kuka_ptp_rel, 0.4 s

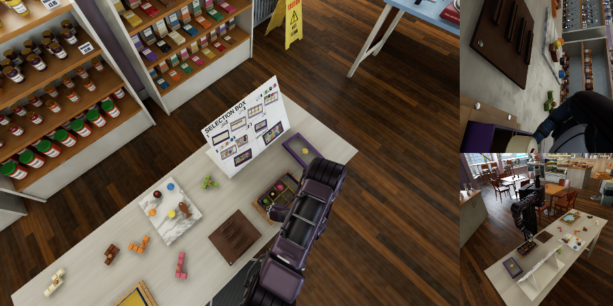R joints 2 102 -108 122 -80 -71 109, 131 -436 75, 34 -51 -79, 86 52 4, 17, tips 13 19 104, 13 60 105, 6 38 53, -8 35 47, -18 35 43. Torso joints 769. Base. Camera 152 -210 1008, 26 -35 -90, -88 -48 -6

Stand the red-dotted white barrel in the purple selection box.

PTP_REL {A1 -0.02, A2 -0.08, A3 0.02, A4 -0.23, A5 -0.04, A6 0.01, A7 0.18}
GRIP(1.7)
